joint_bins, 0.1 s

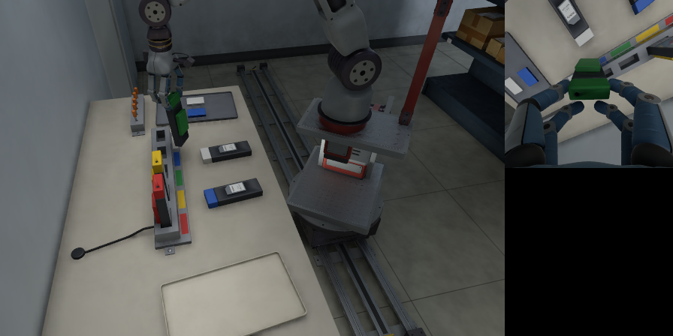R joints 54 25 99 -1 55 -61, 615 -451 214, 0 -3 -100, 99 14 0, 53, tips 18 -33 147, 18 35 147, -18 16 144, -18 -16 144. Torso joints 389. Base. Camera 1335 142 744, -68 -31 -66, -42 91 0

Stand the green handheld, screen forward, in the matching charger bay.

125 129 125 127 131 160 76 128 128 128 128 128 128 128 128 128 128 128 128 128 128 128 128
